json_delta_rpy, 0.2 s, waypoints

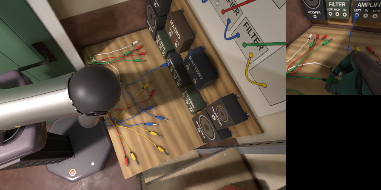R 395 98 70, -3 64 -77, 100 5 0, 1, tips 16 36 124, 16 59 126, 7 45 63, -10 42 56, -22 42 51. Base. Camera 404 -233 892, 15 27 -95, 92 -38 4

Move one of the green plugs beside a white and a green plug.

{"arm": {"position": {"x": -7.5, "y": -36.8, "z": -17.5}, "rotation": {"roll": 0.0, "pitch": 0.1, "yaw": -3.5}, "grip": 0.00, "thumb": {"thumb_x": 0.7, "thumb_y": 10.5, "thumb_z": -3.2}, "index": {"index_x": 2.1, "index_y": -10.6, "index_z": -4.2}, "middle": {"middle_x": 0.0, "middle_y": 0.1, "middle_z": 0.0}, "ring": {"ring_x": -0.2, "ring_y": 0.2, "ring_z": -0.1}, "little": {"little_x": 0.4, "little_y": 0.0, "little_z": -0.2}}}
